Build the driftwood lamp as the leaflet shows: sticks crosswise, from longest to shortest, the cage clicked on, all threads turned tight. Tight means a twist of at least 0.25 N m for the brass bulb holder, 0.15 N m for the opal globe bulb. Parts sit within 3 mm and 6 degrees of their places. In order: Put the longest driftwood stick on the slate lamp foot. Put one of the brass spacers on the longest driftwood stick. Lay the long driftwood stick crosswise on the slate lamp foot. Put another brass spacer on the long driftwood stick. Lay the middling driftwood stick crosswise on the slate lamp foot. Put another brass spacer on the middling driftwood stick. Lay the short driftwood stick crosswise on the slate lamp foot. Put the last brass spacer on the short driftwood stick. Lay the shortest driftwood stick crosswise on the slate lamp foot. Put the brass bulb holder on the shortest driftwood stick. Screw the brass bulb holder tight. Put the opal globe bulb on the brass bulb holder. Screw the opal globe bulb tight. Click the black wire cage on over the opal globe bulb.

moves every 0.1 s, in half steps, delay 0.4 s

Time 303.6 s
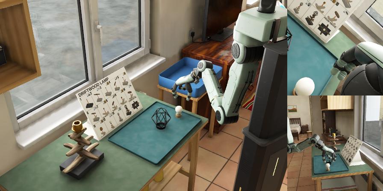C531 R559768681500600499412501547060t519517649i531596650m508596650r487548579e607740593

R478544457
R482546464
R490544478t500502500i500498500m500498500
R495536491t500505500i500495500m500495500
R499528498t500505500m500495500
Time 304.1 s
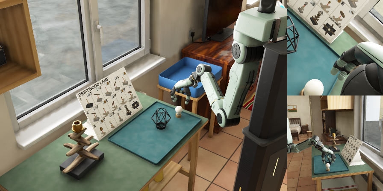C531 R557772676501600499412501547060t519517649i531596650m508596650r487548579e608741588

R500516500t500505500i500495500m500495500
Rt500504500i500495500m500495500
Rt500504500i500495500m500495500
Rt500504500i500495500m500495500
Rt500504500i500495500m500495500
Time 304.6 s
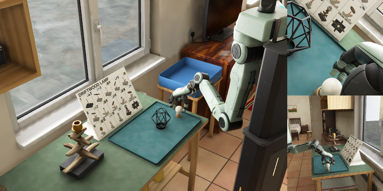C531 R554783671501600499412501547052t520520649i531592650m508592650r487548579e609742581

Rt500504500i500496500m500495500
Rt500500499i500501500m500499500
Rt500505499i500499500m500498499
R500498500t500510498i499497499m500497498r500500497
R500486500t501512498i499494499m500495498r500500496
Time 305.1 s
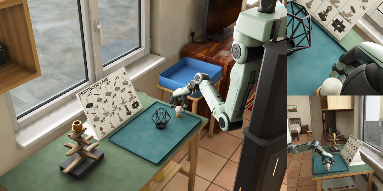C531 R554783671501600500412501547040t520526649i531585650m508585650r487548579e609742581

R497468499
R484442495500496500500t501511498m500494498r500500496
R467426491500492500500
R441430485500488500500r500500497
R417442478498486501500r500501497
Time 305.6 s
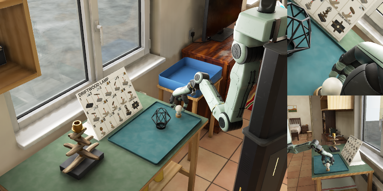C531 R554781671501600500412501547038t520527648i530584650m508584650r487548576e609742581

R407446477498484501500
R408446476500482500500r500501497
R408446476500482500500
R409446473498482501500r500501498
R408448471499482503500
